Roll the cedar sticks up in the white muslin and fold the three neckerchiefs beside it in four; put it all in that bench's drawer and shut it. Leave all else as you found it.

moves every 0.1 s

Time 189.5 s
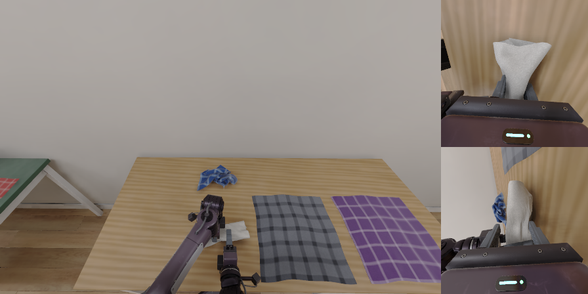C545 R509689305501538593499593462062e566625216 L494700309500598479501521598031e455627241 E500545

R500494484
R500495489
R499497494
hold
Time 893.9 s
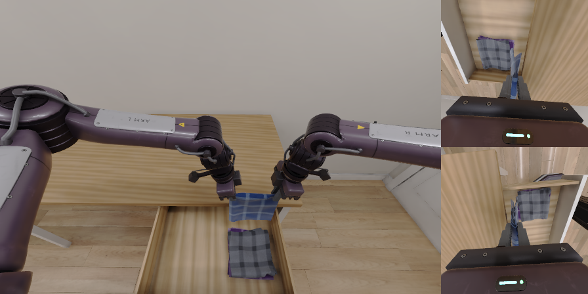C545 R547634320486599500499500400013e613541279 L512634320526597499501501600012e425541305 E500545

R499530509e489508514 L500531509e509517505
R499530506500500499500 L499531506
R499531500 L499531500
R500532486500500499500 L499532486500499500500
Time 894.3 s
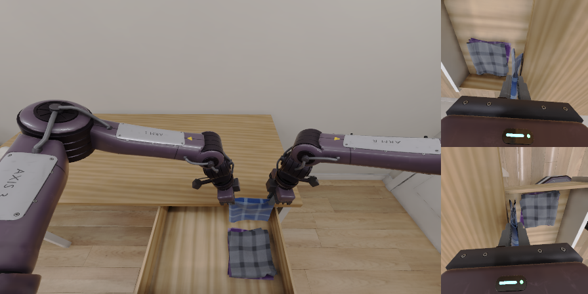C545 R547649323487599499500499400013e610546284 L512649323526597499501501600012e429549307 E500545

R500532473499500499500 L499531473499499500500
R499531466499500500500 L499531466499500500500e502520500
R499531466499500501500e504519496 L499531466499501500500e504519500
R499531467499500500500e505523494 L499532466498500500500e505520500
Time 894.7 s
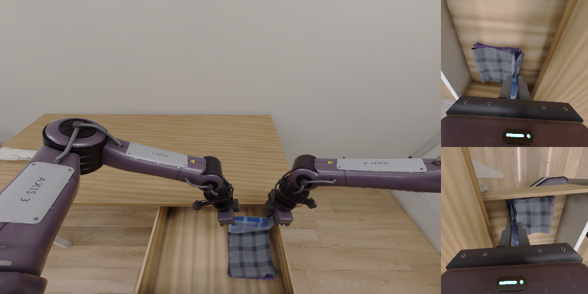C545 R547664310488599498500498400013e611554283 L512663310526597498501502600012e430558307 E500545

R500532467498500500500 L499533467
R500531468 L499532468498500500500
R499531467499500500500e501522495 L499531467
R499531466499500500500e501526492 L499531467499500499500
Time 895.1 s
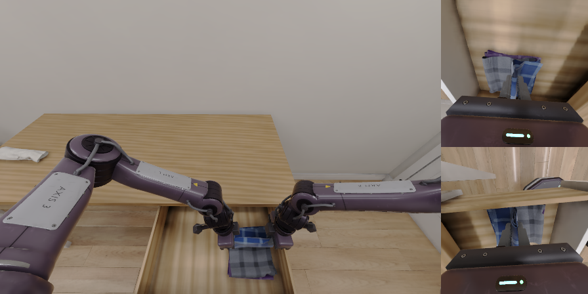C545 R547678296488599495500495400013e612563281 L512678296525597495501505600012e432568306 E500545

R500531467498500500500 L499531467499500499500
R500528469498501500500 L499528469498500500500
R499522472498500500500e500520492 L499522472497500500500
R499515478498500500500e502516491 L499515478497500500500
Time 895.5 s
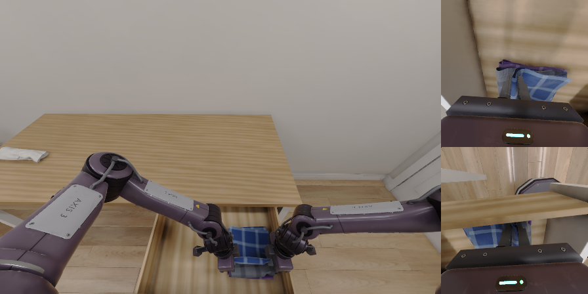C545 R547690282488599492499492400013e612573278 L512690282526596492501508600013e435579304 E500545

R499508484498500500500 L499509484498500500500
R499503492 L499503492
R499500497499500500500 L499500497
hold
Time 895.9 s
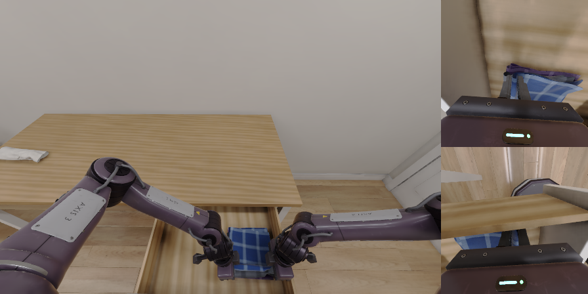C545 R547693278488599490499490401013e612575276 L511693279526596490501510599013e435581303 E500545

R499499500
hold
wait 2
L500500500
hold
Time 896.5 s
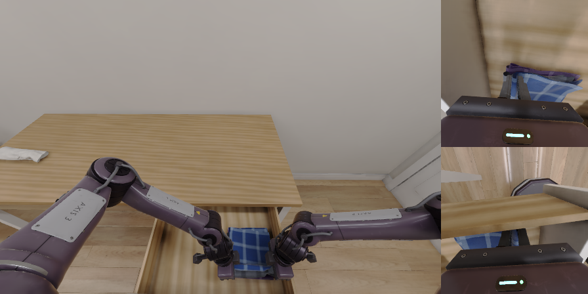C545 R547693278488599490499489401013e612575276 L512693279526596490501510599013e435581303 E500545

hold
hold
R499498498500500500510 L499498498500500500510
R499497497500500500520 L499497497500500500520
R500496497 L499497497
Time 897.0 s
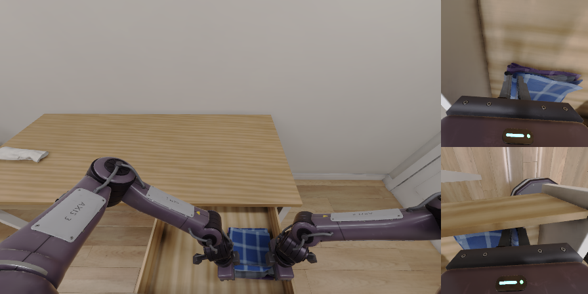C545 R547692278487599489499489401015e613575276 L512692278526596490501510599013e435581303 E500545

R500497498 L499497497
hold
R499499499
hold
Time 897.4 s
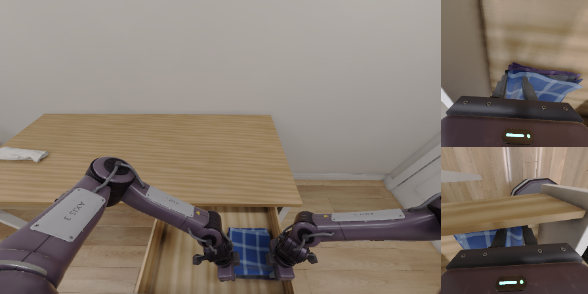C545 R547692277488599489499489401033e613575276 L511692278526596490501510599033e435581303 E500545

R499498499 L499498499500500500503
R499493498 L500493499e500493503
R498486498501500500504 L499485499500500499503e498489504
R497475502 L495475502501500500500
